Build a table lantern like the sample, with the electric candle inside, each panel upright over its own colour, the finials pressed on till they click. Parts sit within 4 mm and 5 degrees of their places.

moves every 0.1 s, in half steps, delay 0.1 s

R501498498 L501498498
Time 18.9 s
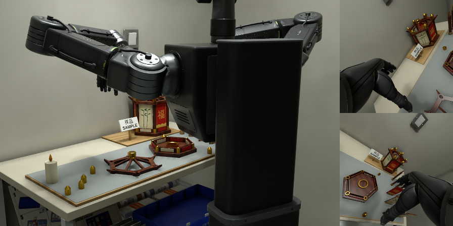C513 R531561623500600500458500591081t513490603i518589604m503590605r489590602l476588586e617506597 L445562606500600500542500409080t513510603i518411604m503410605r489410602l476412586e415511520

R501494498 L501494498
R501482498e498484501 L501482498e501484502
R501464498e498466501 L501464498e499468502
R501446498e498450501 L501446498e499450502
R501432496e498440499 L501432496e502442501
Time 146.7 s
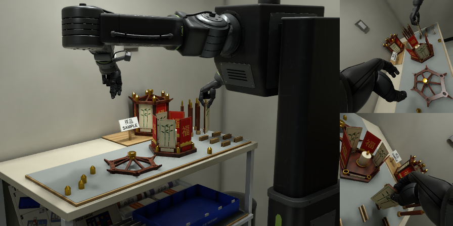C513 R536587657500600507403499524000t514536603i519548604m504548602r492534555l482533550e624508641 L453559573500600500491500400043t512489604i520433605m506433605r492466555l482467550e450505476

R460490425504450499500e463492507
R464490432504450499500e461486506
R467492437504450499500e461494506
R470492440504452499500e465502505
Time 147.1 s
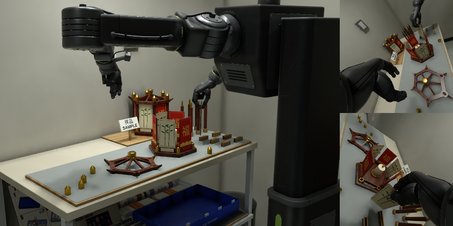C513 R529585646499600510400499496000t514536603i519548604m504548602r492534555l482533550e619506642 L453559573500600500491500400043t512489604i520433605m506433605r492466555l482467550e450506475

R472494443504456499500e468506504 Le498494506
R472496443502468499500e468504504
R473500447502480501500e466502503
R476500456
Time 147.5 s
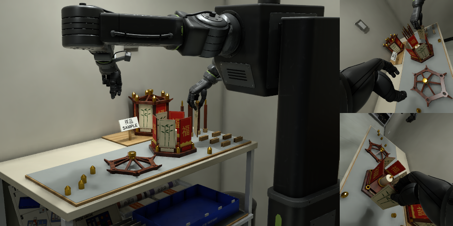C513 R524585637498599512403500476000t514536603i519548604m504548602r492534555l482533550e614507643 L453559573500600500491500400043t512489604i520433605m506433605r492466555l482467550e450506476

R487500472
hold
hold
hold
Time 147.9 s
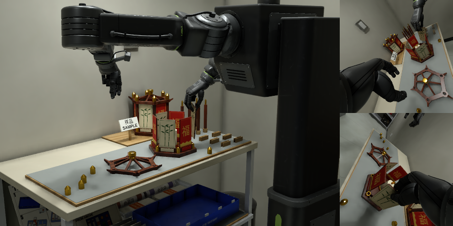C513 R522585633497599512403500475000t514536603i519548604m504548602r492534555l482533550e611507643 L453559573500600500491500400043t512489604i520433605m506433605r492466555l482467550e450505476

hold
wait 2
R495504497498498499500
R486508496498494499500
R483512495498492499500
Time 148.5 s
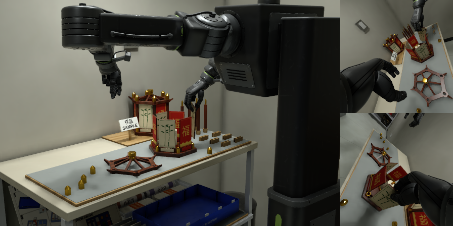C513 R521586633497599511404500474000t514536603i519548604m504548602r492534555l482533550e610507643 L453559573500600500491500400043t512489604i520433605m506433605r492466555l482467550e450505476

R485512496498490499500
R489510495
R493508496
R497506497500498500500
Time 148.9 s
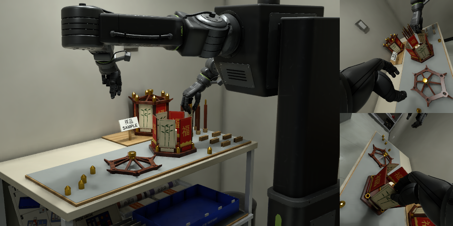C513 R519588633497599510405500469000t514536603i519548604m504548602r492534555l482533550e607508643 L452559573500600500491500400043t512489604i520433605m506433605r492466555l482467550e450505476

R501508498
R502510499
R503510497
R503506495
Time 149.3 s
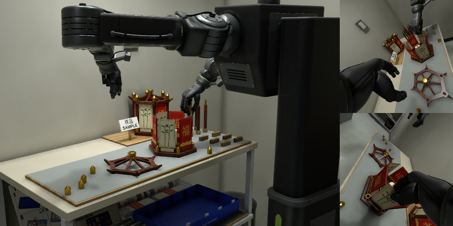C513 R519589632497599510405500469000t514536603i519548604m504548602r492534555l482533550e606509643 L452559573500600500491500400043t512489604i520433605m506433605r492466555l482467550e450505476

R504504493
R503502495498500499500
R502502499494500498500
R500502506490500497500
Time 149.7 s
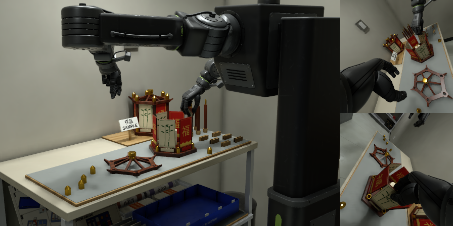C513 R519590632498600509405500469000t514536603i519548604m504548602r492534555l482533550e606510643 L453559573500600500491500400043t512489604i520433605m506433605r492466555l482467550e450505476

R499504512486500496500
R497508518485500496500
R498510516485500496500e490524499
R499514512
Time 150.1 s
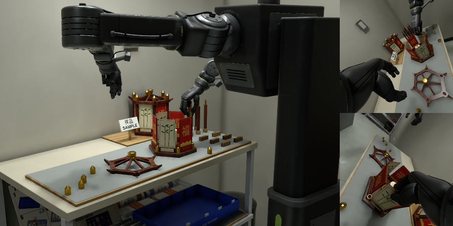C513 R518591634500600501405500469000t514536603i519548604m504548602r492534555l482533550e606513643 L452559573500600500491500400043t512489604i520433605m506433605r492466555l482467550e450505476

R500516508
R501514504
R501512502
hold
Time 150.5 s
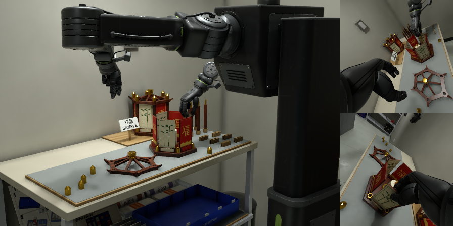C513 R518594635501600499405500469000t514536603i519548604m504548602r492534555l482533550e605515643 L452559573500600500491500400043t512489604i520433605m506433605r492466555l482467550e450506475

hold
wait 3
Rt499496500i499502500m500503500
Rt500498499m501503500
Rt500498499i499503500
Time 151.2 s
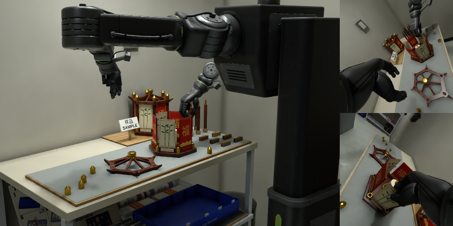C513 R518594635501600499405500469004t514534603i518550604m504550602r492534555l482533550e605515643 L452559573500600500491500400043t512489604i520433605m506433605r492466555l482467550e450506476

Rt501497499m501503500
R502498499498500499500t499494501i500502500m500503500
Rt497491502i500502500m499504501
Ri500504501m499505502
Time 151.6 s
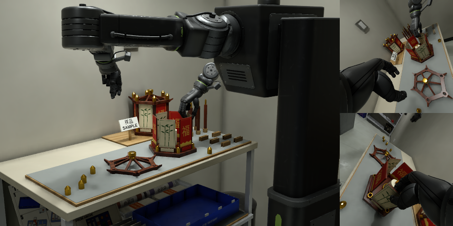C513 R518594635501600498405500469014t512527604i517553604m504554603r492534555l482533550e605516643 L452559573500600500491500400043t512489604i520433605m506433605r492466555l482467550e450506475

Rt498495501i500504501m499503502
hold
Rt499499500m500500501
Rm500500501
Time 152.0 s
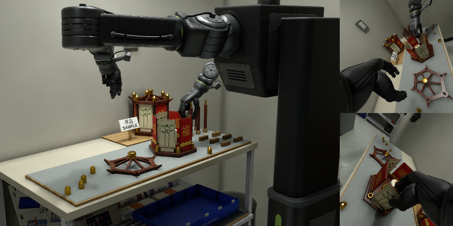C513 R518594635501600498405500469020t511524604i518556605m504556604r492534555l482533550e605516643 L452559573500600500491500400043t512489604i520433605m506433605r492466555l482467550e450506475

hold
hold
R502500499
R502492499t502499500i502499500m502499500
R502476499
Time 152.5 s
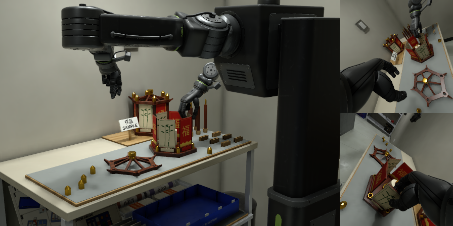C513 R518594635501600498405500469020t511524604i519556605m505556605r492534555l482533550e605516643 L452559573500600500491500400043t512489604i520433605m506433605r492466555l482467550e450506475

R502456499
R502438499
R502434499
R502440499e511470499
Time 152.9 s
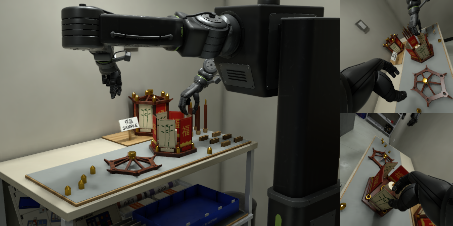C513 R518586635501600498405500469020t512523604i519555605m506555605r492534555l482533550e607512643 L452559573500600500491500400043t512489604i520433605m506433605r492466555l482467550e450506475

R502456499e506476500
R502474499e500486500
Re500496500
hold
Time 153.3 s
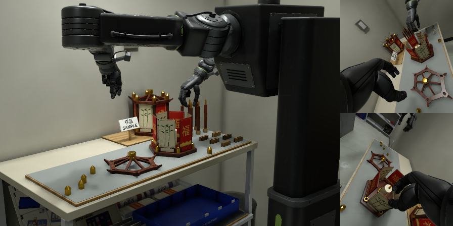C513 R518580635501600498405500469020t512523604i519555605m506555605r492534555l482533550e608508643 L452559573500600500491500400043t512489604i520433605m506433605r492466555l482467550e450505476

hold
R502498499
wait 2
Rt500499501i500502501
Rt500492502i499510503m499493495
Rt500481502i498520502m499482480
Rt501475500i495526499m499482467
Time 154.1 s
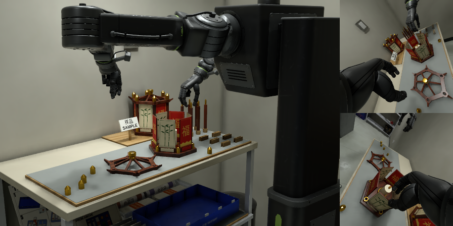C513 R518580635501600498405500469026t512518606i519562607m505551602r492534555l482533550e608508643 L452559573500600500491500400043t512489604i520433605m506433605r492466555l482467550e450505476

Rt501476497i496522496m501490467
Rt500484497i495513497m501499479
Rm500500491
Rm500500496
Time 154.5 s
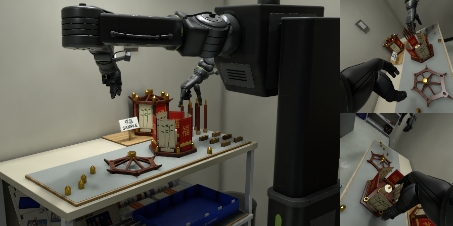C513 R518580635501600498405500469058t513491604i514587605m505537565r492534555l482533550e608508643 L452559573500600500491500400043t512489604i520433605m506433605r492466555l482467550e450505476

hold
R504498509499502502500t500505501i500491501
R504498530498508501500t500511501i500485501
R509498560496518501500t500515501i500485501
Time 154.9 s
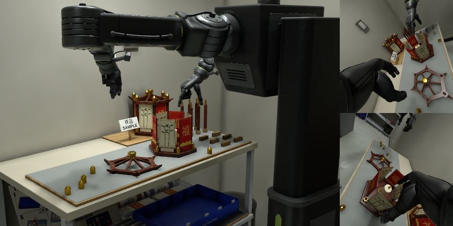C513 R518580638500600497404499471046t513498605i513576605m505536562r492534555l482533550e608509643 L452559573500600500491501400043t512489604i520433605m506433605r492466555l482467550e450505476

R511498590494528498500t500512500i500488500
R515498614492536500500t500511500i500488500e504512501
R516496624490542499500t500512500i500488500
R516498624490546499500t500511500i500495500
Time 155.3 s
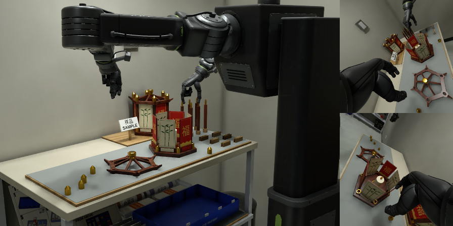C513 R520580653500600493401499487026t513511605i513563605m505536562r492534555l482533550e610511643 L453559573500600500491500400043t512489604i520433605m506433605r492466555l482467550e450506475

R514498618490548499500t500509500i500495500
R514498611492544500500t500501499i500494499
R513500607494534500500t500499500i500498500
R514504597496522499500t500501500i500499500
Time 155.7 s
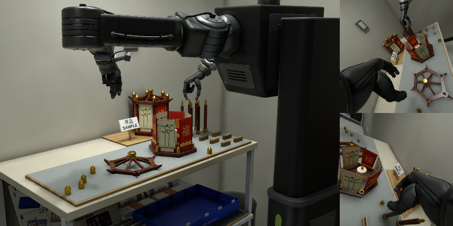C513 R522580672498599487401500511018t513517604i513558605m505536562r492534555l482533550e608514643 L453559573500600500491501400043t512489604i520433605m506433605r492466555l482467550e450506475

R510508579t501506499i501496499r500500499l501500499
R508510554t500502500i500501500r500500501l501500500
R505508528t500502500i500498500r500500501
Rt500505499i500495499m500500499r500500499l500500499
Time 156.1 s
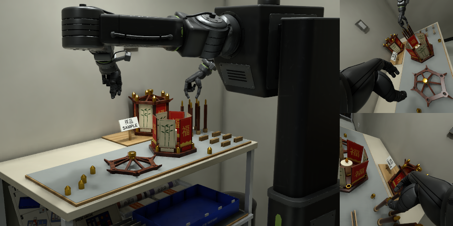C513 R523581683498599485401500516014t513520604i513558605m505536562r492534556l482533550e603518642 L452559573500600500491500400043t512489604i520433605m506433605r492466555l482467550e450506475

Rt499500500i500501500m500500501r500500499l500500501
Rt500499500m500500501r499500500
Rr500500501l500500501
hold
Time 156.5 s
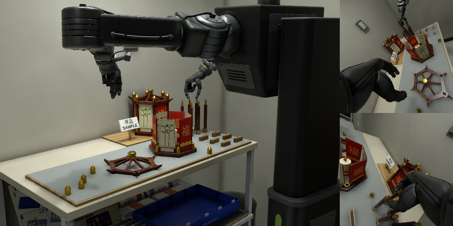C513 R523582683498599486401500516014t513521604i513558605m505536563r492534556l482533550e603518642 L453559573500600500491500400043t512489604i520433605m506433605r492466555l482467550e450506475

hold
R499518498
R495538497e476520496
R495554495
R495558495
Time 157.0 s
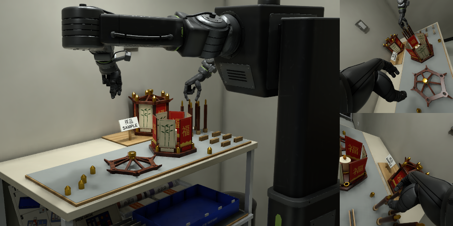C513 R522586683498599486401500516014t513521604i513558605m505536563r492534556l482533550e601520642 L453559573500600500491500400043t512489604i520433605m506433605r492466555l482467550e450505475

R499558496
R501552498
R502534499
hold
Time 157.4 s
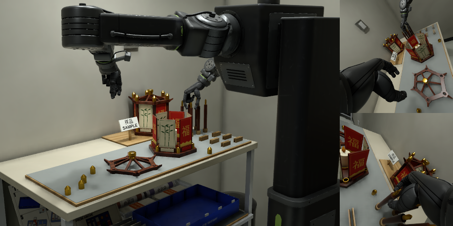C513 R522595683498599486401500516014t513521604i513558605m505536563r492534556l482533550e598526641 L453559573500600500491500400043t512489604i520433605m506433605r492466555l482467550e450505475

hold
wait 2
Rt500504500i500496500
hold
hold
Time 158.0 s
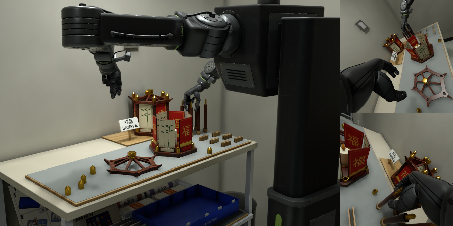C513 R522596683498599486401500516012t513522604i513557605m505536563r492534556l482533550e598526641 L453559573500600500491500400043t512489604i520433605m506433605r492466555l482467550e450505475

Rt500503500i500496500
Rt500503500
Ri500496500
Rt500503500i500496500
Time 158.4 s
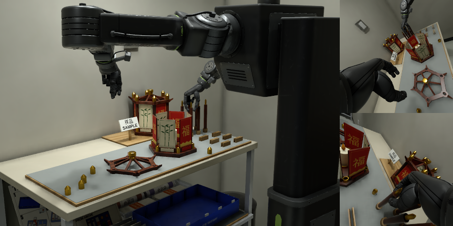C513 R522596683498599486401500516006t513526604i513552605m505536563r492534556l482533550e598526641 L453559573500600500491500400043t512489604i520433605m506433605r492466555l482467550e450505475

R502500499t500499500i500499500
Rt500504499i500496499m500500499r500500499l500500499
Rt500508497i501492497m500500498r500500498l500500498
Rt501512496i502490496m500500497r500500497l501500498
Rt501511497m500500497l501500498
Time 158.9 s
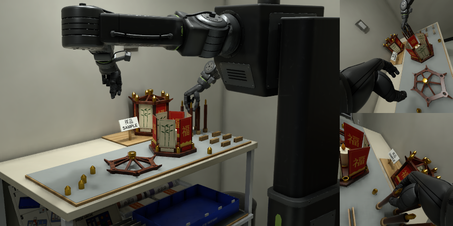C513 R522596683498599486401500516003t513527604i514550605m505536560r492534553l482533549e598526641 L453559573500600500491500400043t512489604i520433605m506433605r492466555l482467550e450505475

Rt501511497i501490497m500500497r500500498l501500498
Ri501490497m500500497r500500498
Rr500500498l500500498
Rm500500497r500500498l500500498
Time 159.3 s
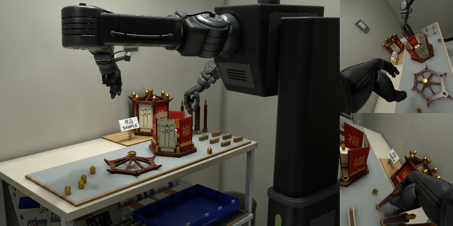C513 R522596683498599486401500516003t513528604i513550605m505537557r492534551l482533546e598526641 L453559573500600500491500400043t512489604i520433605m506433605r492466555l482467550e450505475

hold
Rm500500498r500500498l500500498
Rm500500498l501499501
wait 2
Rl501500502
hold
Rl501499501
hold
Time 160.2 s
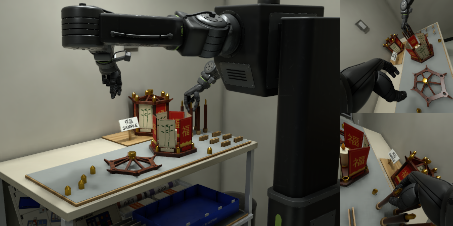C513 R522596683498599486401500516003t513528604i513550605m505537554r492533549l483531547e598526641 L453559573500600500491500400043t512489604i520433605m506433605r492466555l482467550e450505475

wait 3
R503478497
R502456499
R502428499500496500500
R502408499500492500500e510446509
R502386499500486500500
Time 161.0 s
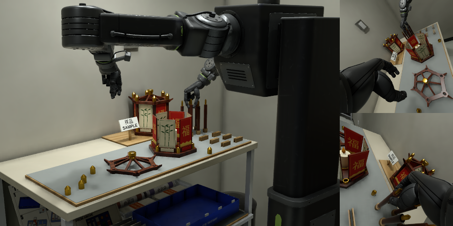C513 R522589683498599486401500515003t513528604i513550605m505537554r492533549l483531547e600521642 L453559573500600500491500400043t512489604i520433605m506433605r492466555l482467550e450505475

R501372496500482500500
R500362492500478500500
R500360484500474500500
R497368458500472500500e508442500
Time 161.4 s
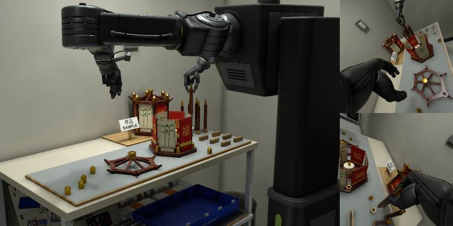C513 R522569682499599487400500506003t513528604i513550605m505537554r492533549l483531547e602511643 L453559573500600500491500400043t512489604i520433605m506433605r492466555l482467550e450505475

R494384430498470499500e513444499
R491412400498470499500e523450498
R489440379498470499500e523460498
R484468365498470499500
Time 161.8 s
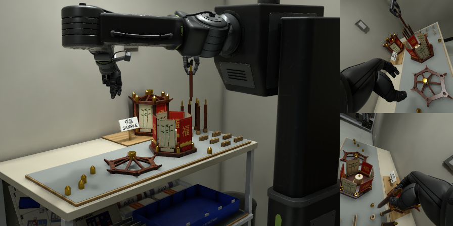C513 R520551671502599487401500489003t513528604i513550605m505537554r492533549l483531547e606502643 L453559573500600500491500400043t512489604i520433605m506433605r492466555l482467550e450505475

R477484359498472499500
R467496359498474499500
R454498363498474501500e469488498
R440500368498474501500
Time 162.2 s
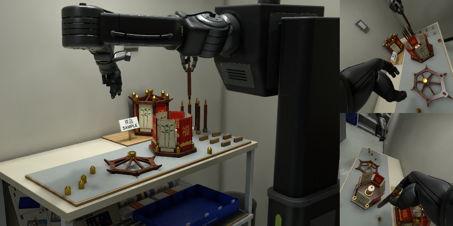C513 R516548649504599487403501474003t513528604i513550605m505537554r492533549l483531547e606499642 L453559573500600500491500400043t512489604i520433605m506433605r492466555l482467550e450505476

R427500377498474501500
R413500386498474499500
R404502396500474500500e391500481
R397508404500474500500e377510473
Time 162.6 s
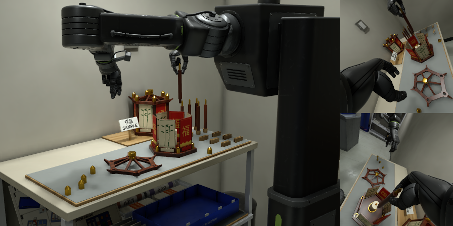C513 R501548628506599487409501459003t513528604i513550605m505537554r492533549l483531547e593498641 L453559573500600500491500400043t512489604i520433605m506433605r492466555l482467550e450505476

R396520410499474502500e377516465
R403546420499472502500
R417574432499470502500
R443602452499470502500
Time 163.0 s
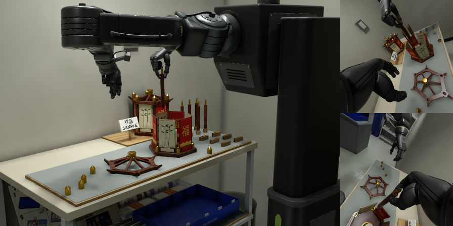C513 R486553616508599488415501447003t513528604i513550605m505537554r492533549l483531547e573503635 L452559572500600500491500400043t512489604i520433605m506433605r492466555l482467550e450505476

R467622470499474502500
R487628486501476502500e454584471
R499624496501480502500e468580473
R502602499501484502500e476564475
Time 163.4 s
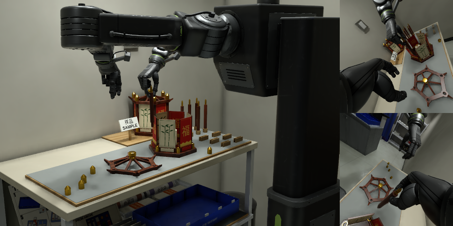C513 R480572611510599489424500434003t513528604i513550605m505537554r492533549l483531547e564516630 L452559573500600500491500400043t512489604i520433605m506433605r492466555l482467550e450506476

R504578499499490502500e478550480
R502548499e488530484
R504524499502498501500
R504506499502498501500
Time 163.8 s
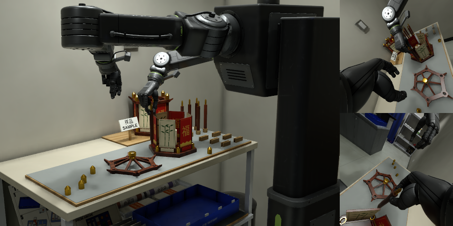C513 R480584611510599489428500430003t513528604i513550605m505537554r492533549l483531547e562523628 L452559572500600500491501400043t512489604i520433605m506433605r492466555l482467550e450505476

hold
hold
hold
hold
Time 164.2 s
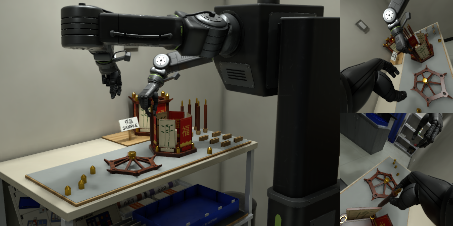C513 R480585611510599490429500430003t513528604i513550605m505537554r492533549l483531547e562523628 L452559573500600500491500400043t512489604i520433605m506433605r492466555l482467550e450505476

R509500506499500502500
R515500514498500501500
R522502520
R525502523
R523504521
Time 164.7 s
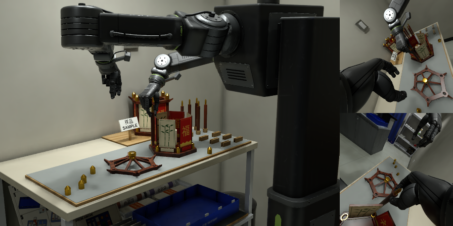C513 R483585614509599489429499430003t513528604i513550605m505537554r492533549l483531547e565524629 L452559573500600500491501400043t512489604i520433605m506433605r492466555l482467550e450505476

R520502518
R515502512
R512502509
R509504505
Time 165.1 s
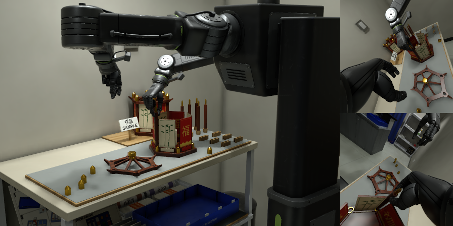C513 R485586616509599489429499430003t513528604i513550605m505537554r492533549l483531547e567524630 L452559573500600500491501400043t512489604i520433605m506433605r492466555l482467550e450505476

R506504502
R504506499
R504510499
R504514499
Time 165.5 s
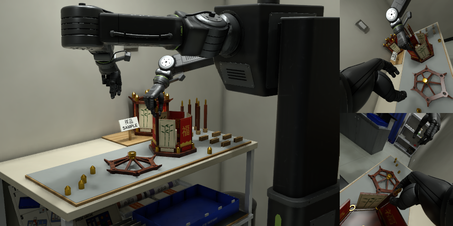C513 R485587617509599489429499430003t513528604i513550605m505537554r492533549l483531547e567525630 L452559573500600500491500400043t512489604i520433605m506433605r492466555l482467550e450505476

R502518499
R502518499
R502518499
R504514499
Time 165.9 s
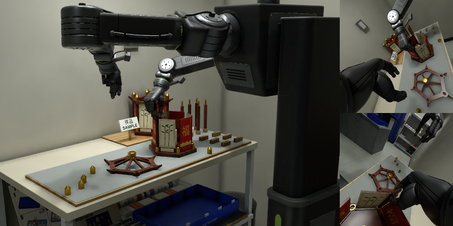C513 R485590617509599489429499429003t513528604i513550605m505537554r492533549l483531547e566527629 L452559573500600500491500400043t512489604i520433605m506433605r492466555l482467550e450505476

hold
R504504499
hold
hold
